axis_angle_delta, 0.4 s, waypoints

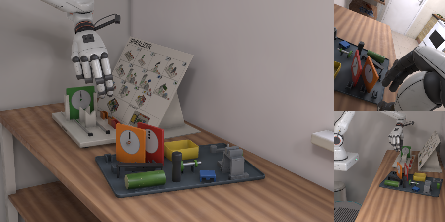R 611 63 1025, 14 -13 -98, -26 -96 9, 32, tips 21 40 177, 33 93 178, 9 93 178, -14 57 94, -30 55 85. Base. Camera 74 -1493 1450, 42 86 -29, 90 -43 2

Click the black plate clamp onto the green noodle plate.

position: 0.6 -14.2 -3.0; rotation: -0.13 0.00 -0.99 7.4; gripper: 3.2; thumb: 0.1 0.1 0.0; index: 0.0 0.0 0.0; middle: 0.0 0.0 0.0; ring: 0.0 0.0 0.0; little: 0.1 0.0 -0.1
